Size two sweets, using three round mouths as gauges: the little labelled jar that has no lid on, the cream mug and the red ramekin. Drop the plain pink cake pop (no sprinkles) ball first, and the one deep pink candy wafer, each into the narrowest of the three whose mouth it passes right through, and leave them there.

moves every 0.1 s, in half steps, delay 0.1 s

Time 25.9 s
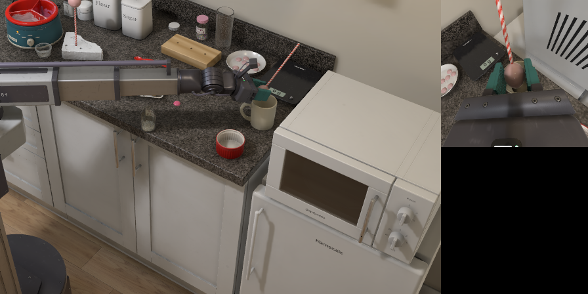C542 R551804653588539527530500404035e484785637

R502512501
hold
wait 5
R500500500500500500519
hold
hold
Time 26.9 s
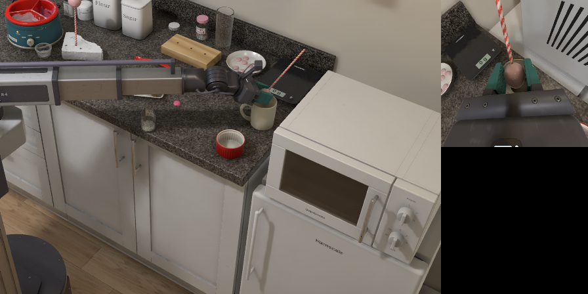C542 R552807653586545525528500404035e486785638

hold
hold
hold
hold
hold
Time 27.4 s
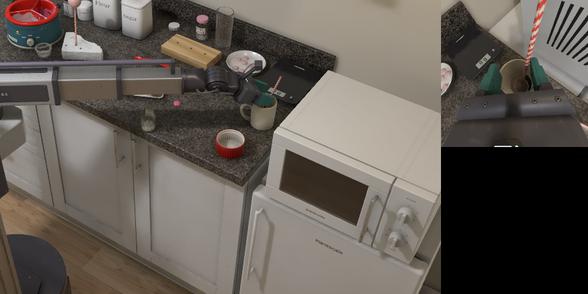C542 R552807653586545525528500404054e486785638

R489500496500500500496
R470500490
R449500484
R433500481
R433500481
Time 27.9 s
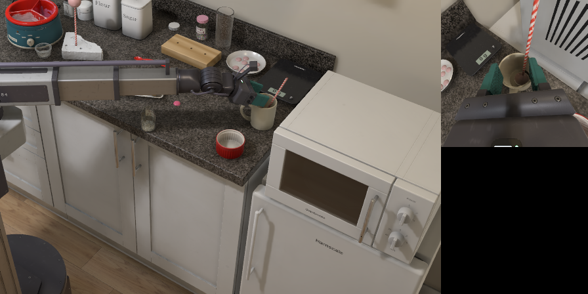C542 R547807651586545525528500404050e480785636

R444500484
R465502491
R485502495
hold
hold
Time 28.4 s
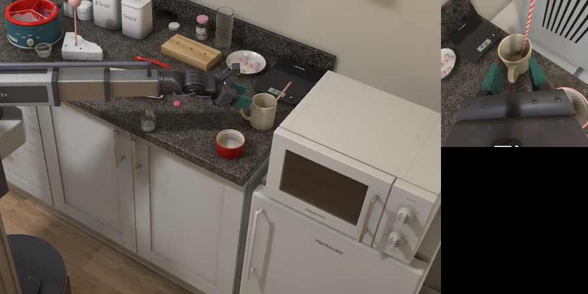C542 R535807648586545525528500404050e469785634

hold
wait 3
R484504512499496502496
R463506524497492503500
R437510541496488505500
R419514550496484507500
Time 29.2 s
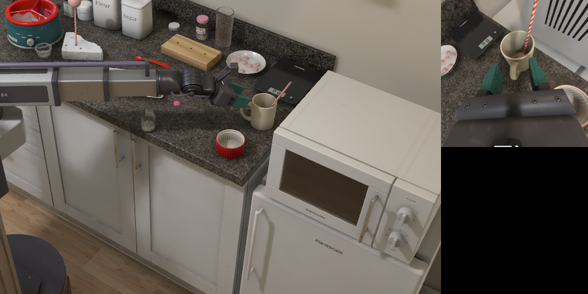C542 R533808650585546527530500405050e466785634

R410516553497480510500
R408516553497480510500
R406516550497480510500
R405514548495480509500
R401514546495478509500
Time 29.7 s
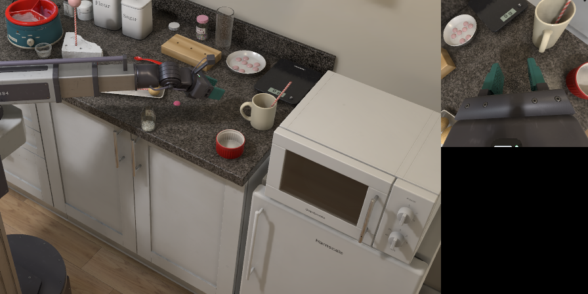C542 R511811663576553537544499410046e449785640

R402514544495478509500
R408512538498480508500
R421510531498484508500
R438508522498486506500
R457506518499490504500
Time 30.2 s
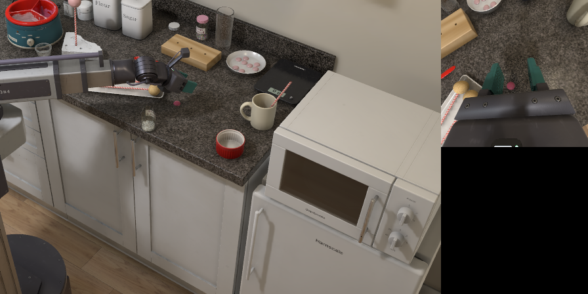C542 R488814673566559547558499419046e431785644

R477504507499494502500
hold
hold
hold
R500504500
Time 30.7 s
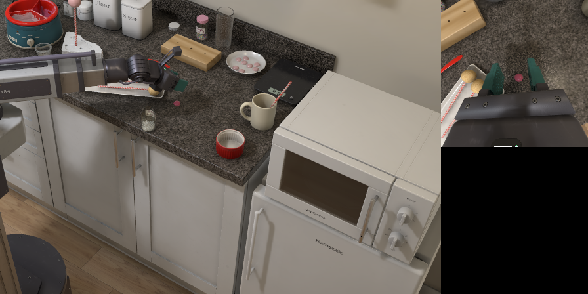C542 R482815675563560549562500422046e427785644

R500518500e500518500
R500536500e500536500
R500548500e502546501
R500548500e500548500
R500538500e502538501
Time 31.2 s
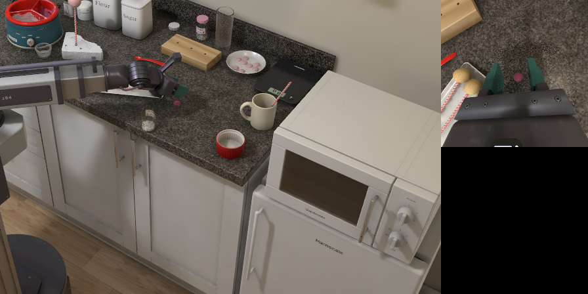C542 R482822675563560549562500421046e427791644

R500522500e502520501
hold
hold
hold
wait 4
R501504503497500503500
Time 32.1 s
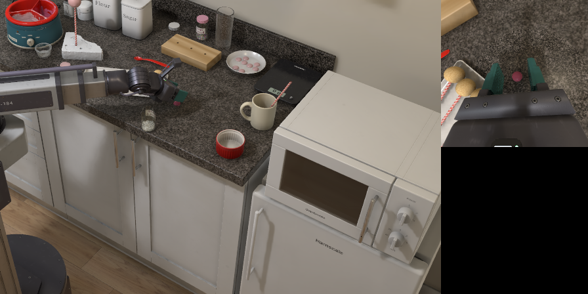C542 R482826675563560549562500421046e427796644

R501510503496500507500
R501518503493500510500
R501524503489500513500
R501524503487500515500
R502524501487500515489
